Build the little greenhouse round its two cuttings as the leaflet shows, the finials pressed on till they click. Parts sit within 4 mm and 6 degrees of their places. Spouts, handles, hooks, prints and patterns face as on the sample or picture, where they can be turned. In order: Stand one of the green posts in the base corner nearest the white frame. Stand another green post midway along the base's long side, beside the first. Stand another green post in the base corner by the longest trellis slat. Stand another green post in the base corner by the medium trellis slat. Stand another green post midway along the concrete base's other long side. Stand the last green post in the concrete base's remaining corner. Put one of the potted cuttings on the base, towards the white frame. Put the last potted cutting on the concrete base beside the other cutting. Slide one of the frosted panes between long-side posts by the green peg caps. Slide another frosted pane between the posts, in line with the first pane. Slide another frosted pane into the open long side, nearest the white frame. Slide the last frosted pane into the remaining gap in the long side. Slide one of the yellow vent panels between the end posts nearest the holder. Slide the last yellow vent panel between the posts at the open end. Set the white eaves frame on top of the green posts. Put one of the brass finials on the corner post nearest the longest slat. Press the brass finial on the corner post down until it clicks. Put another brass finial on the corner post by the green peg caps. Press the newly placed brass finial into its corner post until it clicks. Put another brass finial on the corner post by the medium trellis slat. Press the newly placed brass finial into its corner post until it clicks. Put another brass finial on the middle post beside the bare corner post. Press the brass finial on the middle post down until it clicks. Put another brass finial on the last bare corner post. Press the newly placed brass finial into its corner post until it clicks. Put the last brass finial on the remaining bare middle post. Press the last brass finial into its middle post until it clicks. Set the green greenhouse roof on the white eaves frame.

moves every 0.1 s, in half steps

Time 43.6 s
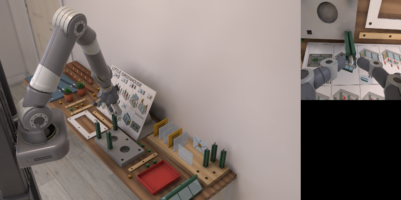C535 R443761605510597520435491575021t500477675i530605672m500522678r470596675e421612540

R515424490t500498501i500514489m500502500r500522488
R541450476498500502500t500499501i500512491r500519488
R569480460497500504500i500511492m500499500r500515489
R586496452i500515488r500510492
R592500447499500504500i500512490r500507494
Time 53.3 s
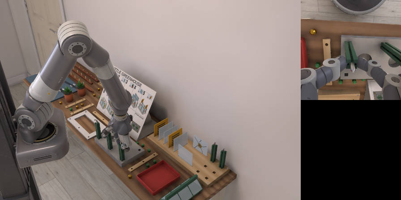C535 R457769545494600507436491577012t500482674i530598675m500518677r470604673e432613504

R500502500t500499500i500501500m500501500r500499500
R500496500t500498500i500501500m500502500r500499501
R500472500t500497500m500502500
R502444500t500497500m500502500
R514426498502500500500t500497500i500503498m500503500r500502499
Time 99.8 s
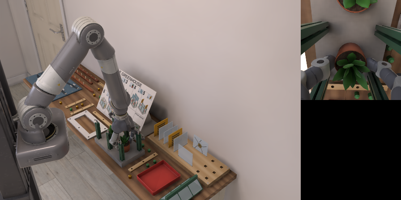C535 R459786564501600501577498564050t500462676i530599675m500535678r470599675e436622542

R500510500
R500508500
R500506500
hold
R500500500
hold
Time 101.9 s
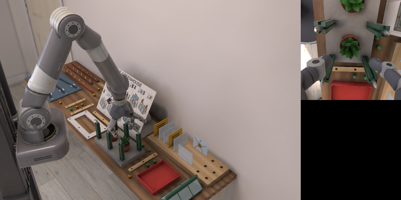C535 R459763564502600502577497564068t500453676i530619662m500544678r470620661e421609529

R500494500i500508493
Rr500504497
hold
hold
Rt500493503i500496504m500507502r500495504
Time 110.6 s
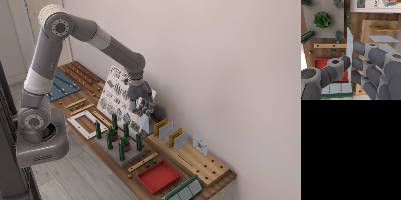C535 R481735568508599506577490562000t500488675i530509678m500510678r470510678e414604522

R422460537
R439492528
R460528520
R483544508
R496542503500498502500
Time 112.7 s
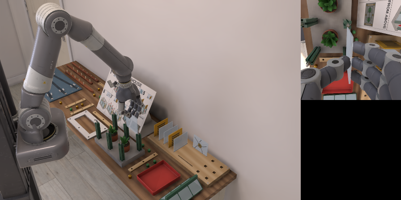C535 R469744573508599506578490562000t500488675i530509678m500510677r470509677e411603525

R500546500
R500562500
R500566498
R500566498
R500564500
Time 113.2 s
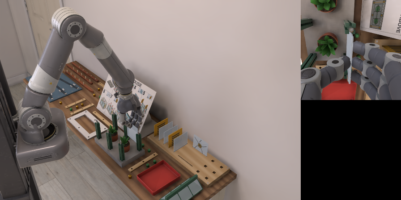C535 R469762573508600506578490562000t500488675i530510678m500510677r470509677e422609531

R500554500
R500540498
R498522498
hold
hold
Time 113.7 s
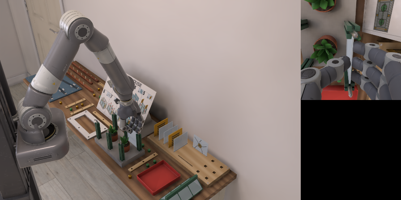C535 R469769573508599506577490562000t500488675i530510678m500510677r470509677e428614535

hold
R500502500t500508496i500495498m500495498r500495498
Rt500503499i500498499m500498499r500498499
Rt500499500i500501500m500501500r500501500
R500498500t500498500i500502500m500502500r500502500
R500478500t500497500i500503500m500503500r500503500
R504454499500496500500t500496500i500504500m500504500r500504500
R522436497500484500500t500494500i500505500m500505500r500505500
R544438494500468500500t500496500
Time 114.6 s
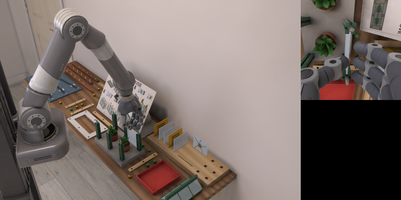C535 R471760573508599507574489566007t500483675i530514678m500514677r470514678e424610530

R568466493500452502500i500503500r500503500
R582496493498444502500t500499501m500502501
R588512492498440500500e576542462
R588516492500440500500e575548460
R587516490502440500500e570552466
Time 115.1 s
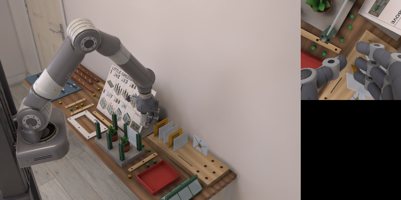C535 R492758571503600509531491595013t500481676i530517678m500517678r470517678e439618519

R586516492500438500500
R586516492500438500500
R584516493500440500500
R584516493500440498500
R586516492500440498500
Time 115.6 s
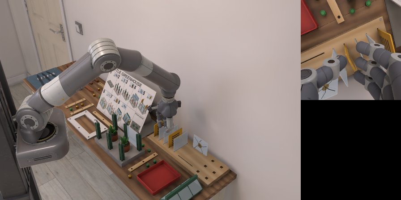C535 R516762568497600509473491596013t500481676i530517678m500518678r470517678e456635512

R582516495500442498500
R574518492500448498500
R548524496500464498500
R522526499500482498500
R508518501500492498500
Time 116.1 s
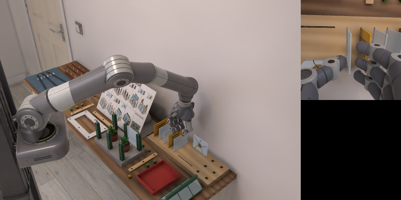C535 R532767567494600507439491579013t500481676i530517678m500518678r470517678e465650513

hold
hold
hold
hold
R499514504
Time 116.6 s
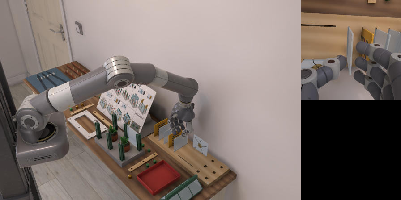C535 R532769567494600507437491577013t500481676i530517678m500518678r470517678e466651513

R497528506
R497530504
R498522500t500505500i500497501m500495500r500497501
R500512498i500496501m500494500r500496501
R502504500t500506500i500495500r500496500
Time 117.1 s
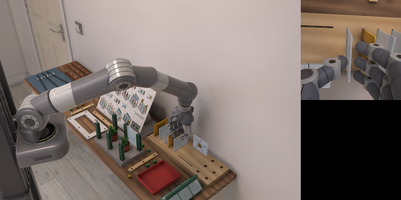C535 R532775568494600507437491577010t500482676i530516678m500516678r470516678e467654514

R500502500500502500500t500506500i500494500m500494500r500494500
Rt500506500i500494500m500494500r500494500
R500502500i500494500
Rt500503499i500498499m500498499r500499499
Rt500509495i500496497m500496497r500497497
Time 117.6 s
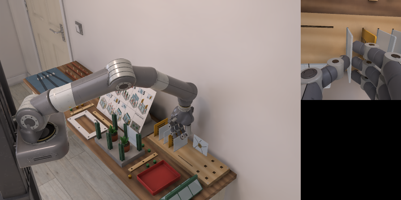C535 R532775568494600507438491578000t500487677i530510679m500510679r470511679e467654514

Rt500514493i500494497m500493496r500494497
Rt500515493i500493497m500492496r500493497
Rr500492497
R500486500m500491497
R500460500
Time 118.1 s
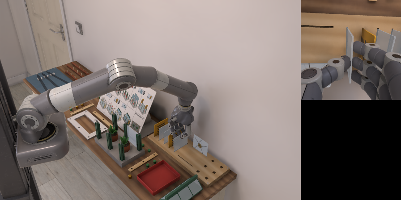C535 R532773568494600507438491578000t500489676i530510678m500510678r470510678e467654514

R500430498
R500410498
R500400500
R498402502
R485418506500508502500
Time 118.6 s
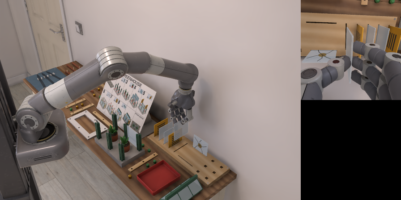C535 R532748568495600507438491578000t500489676i530510678m500510678r470510678e460641513

R461442513500520502500
R446464517500530500500
R438478520500534500500
R436486521500534500500e464458499
R436488521500536502500
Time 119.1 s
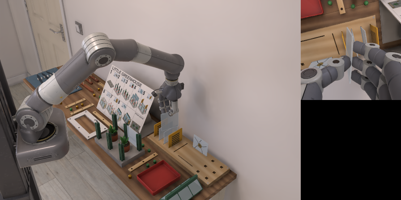C535 R516740573497600508464491593000t500489676i530510678m500510678r470510678e450627513

R436488519500536502500
R436488519500536500500
R436488521500536500500
R436486521500534502500
R438486520500534502500
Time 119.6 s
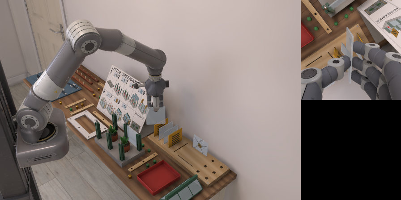C535 R498737579500600509498491600000t500489676i530510678m500510678r470510678e437616516

R436488521500536500500
R436488521500536500500
R436488521500534502500
R436488521500534502500
R436488521500536502500
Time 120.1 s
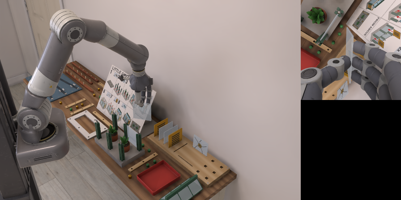C535 R481734585503600509532491594000t500489676i530510678m500510678r470510678e424608520

R436486521500536502500
R436486521500534500500
R436488521500534500500
R436488521500536502500
R436488521500536502500
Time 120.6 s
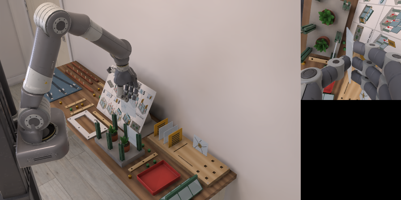C535 R463730591506600507562491578000t500489676i530510678m500510678r470510678e411603524

R438488520498534500500
R444504518498530500500
R457534514500524502500
R477550509500514502500
R492548503
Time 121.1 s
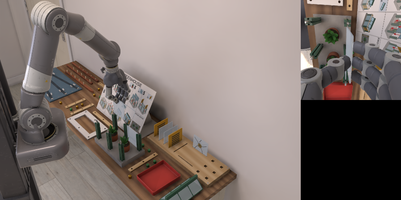C535 R452737595506600505577492563000t500489676i530510678m500510678r470510678e407602528

R498532500
R500512498502500500500
hold
hold
R500500500
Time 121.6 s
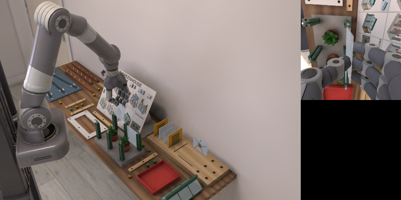C535 R452740594507600506577491563000t500489676i530510678m500510678r470510678e409603529

R498504500502500498500
R496506499503500494500
R496508499505500493500
R498508500
R500510500
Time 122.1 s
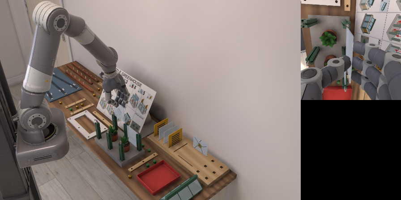C535 R451742594510599508577487562000t500489676i530510678m500510678r470510678e408603529

R500512500
R500508500
hold
R500500500
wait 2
R500524500m500491496r500494498
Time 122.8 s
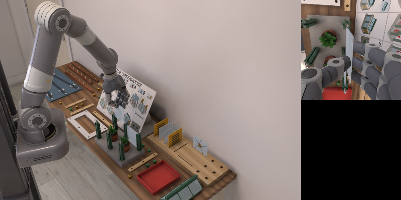C535 R451743595510599508577487562000t500489676i530510678m500510678r470510678e409603530

R500548498
R502562500
R500566500
R498568498
R500564498
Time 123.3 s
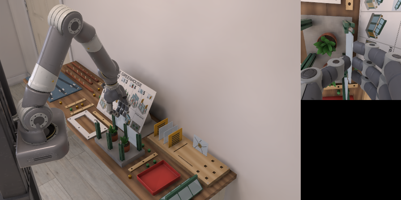C535 R451758594510599508577487562000t500489676i530510678m500510678r470510678e419610539

R500554500
R500540500
R500520498
R500506498
hold
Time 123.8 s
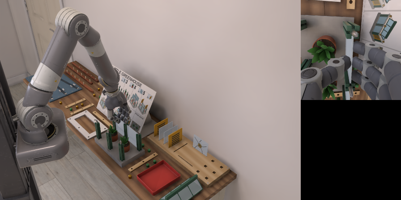C535 R451769594510599509577487562000t500489676i530510678m500510678r470510678e422614545

hold
Rt500507497i500496498m500495498r500496498
R498502500t500499500i500499500m500499500r500499500
Rt500498500i500502500m500501500r500502500
R500498500t500497500i500503500m500503500r500503500
R500478500t500497500i500504500m500504500r500504500
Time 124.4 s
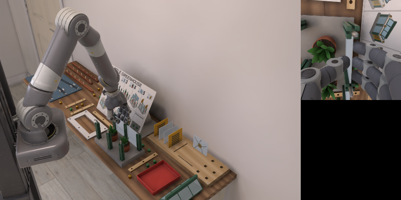C535 R451769594510599508577487562001t500487676i530511678m500511678r470512678e422614545

R500454498t500494500i500506500m500507500r500506500
R500432498m500505500r500504500
R500424500
R500438500
R500462500
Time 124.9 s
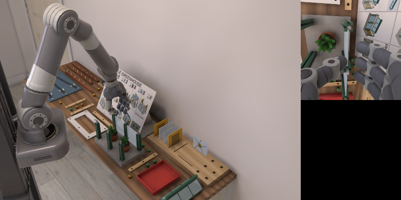C535 R451752594510599509577486562013t500481676i530517678m500517678r470517678e414606534

R500482500
hold
hold
hold
B496500504
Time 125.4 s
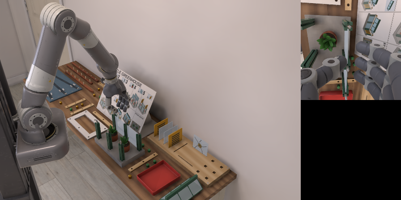C535 R451750594510599508577487562013t500481676i530517678m500517678r470517678e413606533

B487500514
B480500523
B482500521
hold
hold
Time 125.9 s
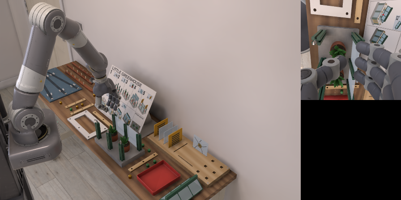C535 R439750597510599509573487566013t500481676i530517678m500517678r470517678e404606534

hold
hold
hold
hold
hold
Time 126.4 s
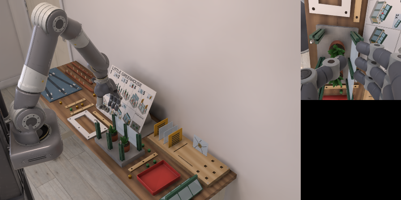C535 R440750597510599509574487566013t500481676i530517678m500517678r470517678e405606534

hold
hold
R510476499500494500500
R524456497500486500500
R542460494500476500500
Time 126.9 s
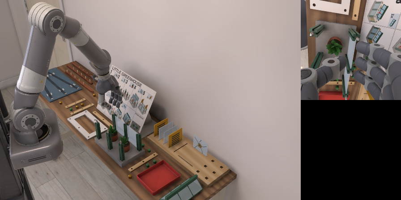C535 R443744596509599510568487572013t500481676i530517678m500517678r470517678e404604530

R556478494498468500500
R564490497498464502500
R564496495500464502500
R562494494500464500500
R562494494498462500500
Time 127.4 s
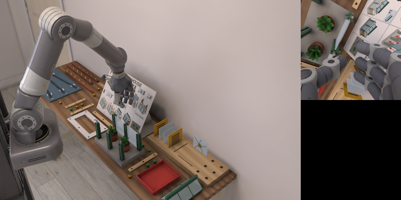C535 R460741595505599511540488591013t500481676i530517678m500517678r470517678e413607526

R562494496498462500500
R564496493500462500500
R564494493500464498500
R564494493500464498500
R562494496500464500500
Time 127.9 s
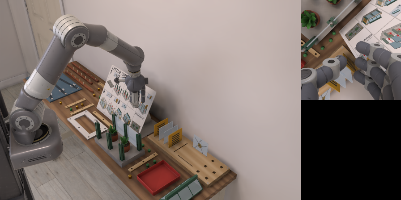C535 R477740593500599511506489599013t500481676i530517678m500517678r470517678e425614522

R562494496498462500500
R564494493498462498500
R562494496500464498500
R562494496500464500500
R562494496500464500500
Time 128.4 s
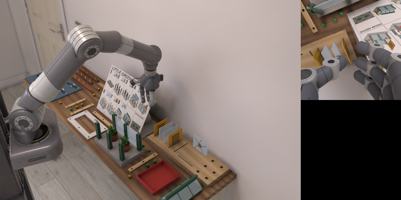C535 R495738591496599510470490595013t500481676i530517678m500517678r470517678e437623520

R564496495500464498500
R562498494498462498500
R562510494498464498500
R558530496500466498500
R540564499500476498500
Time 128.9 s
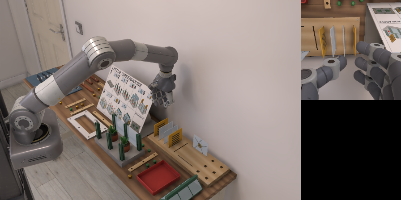C535 R511742590494600507441491580013t500481676i530517678m500517678r470517678e448635521

R522590499500486500500
R508602499
R502600500e529548502
R498578500e522540501
R498550500
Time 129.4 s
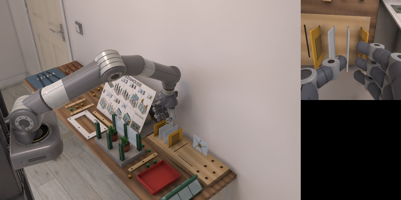C535 R513767590493600507437490577013t500481676i530517678m500517678r470517678e457649523

R500522500
R500506500
hold
hold
R502514498500500498500
R504530497
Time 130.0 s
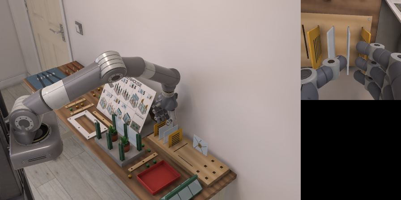C535 R513770590495600507437491577013t500481676i530517678m500517678r470517678e457651524

R502532500
R500522500t500504500i500495500m500495500r500496500
R498512500t500505500m500494500r500495500
R500504500t500505500i500495500r500495500
R500502500t500505500i500494500m500494500r500495500
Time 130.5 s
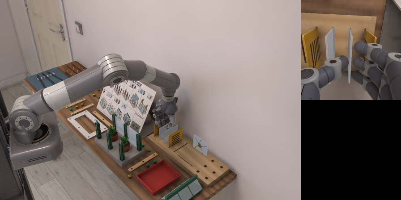C535 R514775590495600507437491577005t500484676i530513678m500513678r470513678e459654524

R500502500t500505500i500494500m500494500r500495500
Rt500505500i500495500r500495500
Rt500503499i500499499m500498499r500499499
Rt500508496i500497498m500496498r500497498
Rt500513493i500494496m500493496r500494497
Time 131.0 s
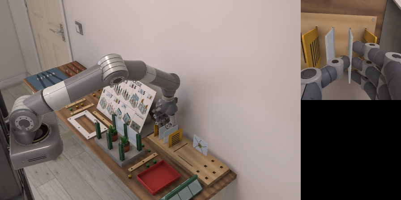C535 R514775590495600507437491577000t500488676i530510678m500510679r470510678e459654524

R500496500t500514493i500493497r500493497
R500472500t500514494i500492497m500491496r500492497
R500444500
R496418499500502500500
R490404497500506500500
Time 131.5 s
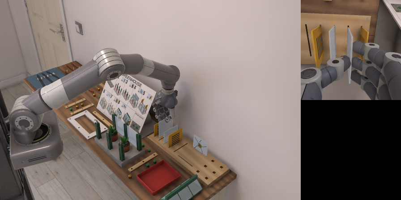C535 R513761590495600507438491578000t500488676i530509678m500509678r470509678e456648523

R475400495500512500500
R459406493500522500500
R444422491500530502500
R436440488498534502500
R434458487498536502500
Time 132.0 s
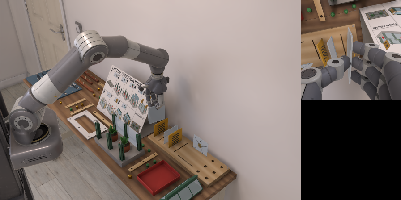C535 R499740587498600508460492591000t500488676i530509678m500509678r470509678e442627519

R432468489500536502500
R432476489500536502500e450452487
R434478489500536502500e448456489
R434480489500534502500e443458494
R432480491500534502500e439460498
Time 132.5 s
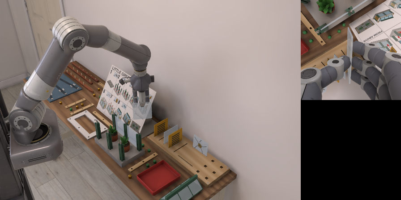C535 R481734584500600509493491599000t500488676i530509678m500509678r470509678e426613516

R432480491500536500500e437462498
R432480489500536500500
R432480487500536502500
R434480489500536502500
R434480491498534502500
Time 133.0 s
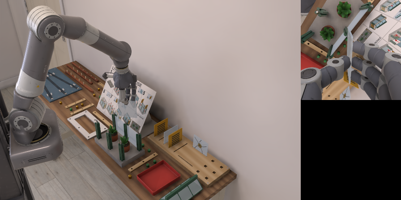C535 R462728582504600509528490595000t500488676i530509678m500509678r470509678e407603516

R432480489498534502500
R432480489500536502500
R434480489500536500500
R434482489500536500500
R432486491500536502500
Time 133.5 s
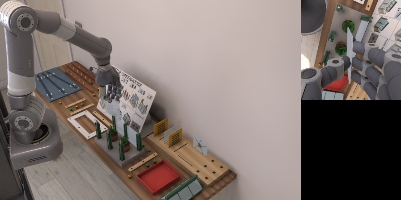C535 R443723579507599508559490580000t500488676i530509678m500509678r470509678e384597516

R434498491500536502500
R438518490500534502500
R450550491500526502500
R469574494500516500500
R486570498500508502500
